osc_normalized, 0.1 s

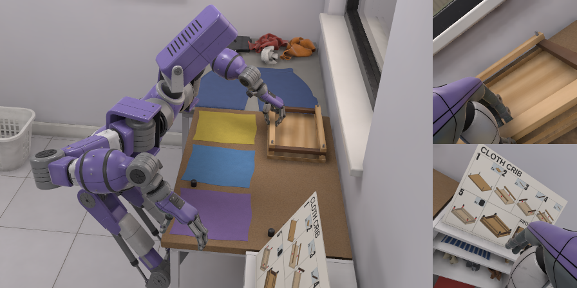R 336 -466 203, 0 0 -100, 100 0 0, 96, tips 15 -12 123, 21 106 124, 4 106 125, -13 107 122. L 356 452 67, 2 0 -100, -96 -28 -2, 17, tips 14 -29 125, 24 -60 125, 6 -61 125, -10 -43 56. Base. Camera 766 -1519 1209, -27 80 -53, 94 33 3

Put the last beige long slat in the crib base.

[0.000, 0.000, 0.000, 0.000, 0.000, 0.000, -1.00, 0.000, 0.000, 0.000, 0.000, 0.000, 0.000, 0.000, 0.000, 0.000, 0.000, 0.000, 0.000, 0.000, 0.000, 0.000, 0.000, 0.000, 0.000, 0.55, -0.002, 0.013, 0.001, 0.001, -0.017, 0.002, 0.001, -0.017, 0.002, 0.000, 0.000, 0.000, 0.000, 0.000, 0.000]
